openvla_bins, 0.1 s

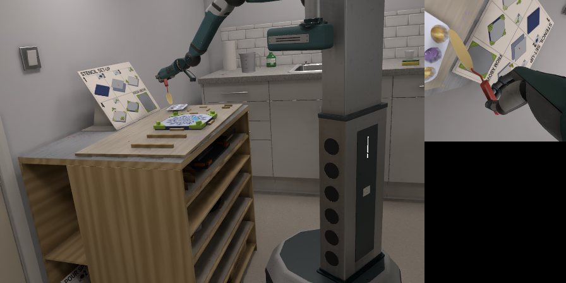R -244 -322 1931, -24 13 96, -94 23 -27, 13, tips 15 32 124, 23 61 125, 6 59 125. Base. Camera 1227, -9 -96 -28

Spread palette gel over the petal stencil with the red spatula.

133 135 112 120 128 127 0 128 128 128 128 128 128 128 128 128 128 128 128
